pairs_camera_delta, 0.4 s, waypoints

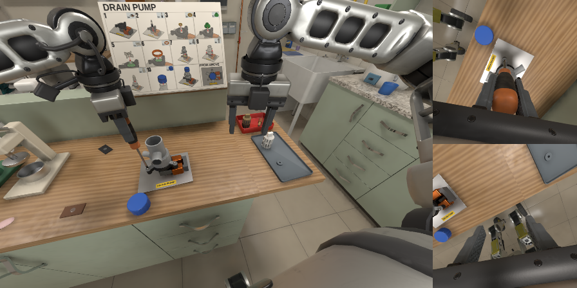R 78 -37 351, 0 72 69, 100 5 -5, 68. L -232 -29 378, -3 73 68, -47 -61 63, 29. Base. Head -20 44. Camera 469, 0 -72 -69

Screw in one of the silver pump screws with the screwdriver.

R: position x=+0 y=+0 z=+0 | L: position x=-1 y=+1 z=+2 rotation rx=+0.0 ry=+40.6 rz=+38.4 grip=-29 | base forward=+0 left=+0 turn_left=+0.0 | head pan=+0.1 tilt=+0.0
